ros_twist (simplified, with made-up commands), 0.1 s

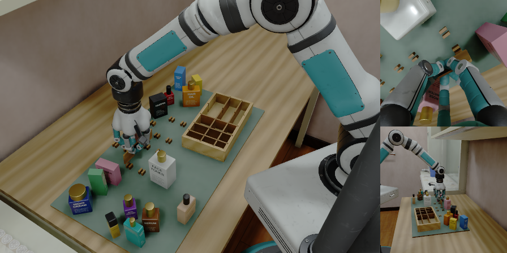R 457 391 832, 0 0 -100, 83 56 0, 10, tips 0 -7 147, 11 -2 149, 8 14 147, -8 13 147, -11 -3 148. Base. Camera -215 538 1545, 66 -31 -69, -42 -91 1

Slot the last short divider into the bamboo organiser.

twist: {linear: {x: 0.045, y: -0.175, z: 0.104}, angular: {x: 0.01, y: -0.01, z: -0.89}}
gripper: {position: 0.000}
thumb: {thumb_x: 0.000, thumb_y: 0.000, thumb_z: 0.000}
index: {index_x: 0.000, index_y: 0.000, index_z: 0.000}
middle: {middle_x: 0.000, middle_y: 0.000, middle_z: 0.000}
ring: {ring_x: 0.000, ring_y: 0.000, ring_z: 0.000}
little: {little_x: 0.000, little_y: 0.000, little_z: 0.000}
cmd_vel: {linear: {x: 0.000, y: 0.000}, angular: {z: 0.00}}
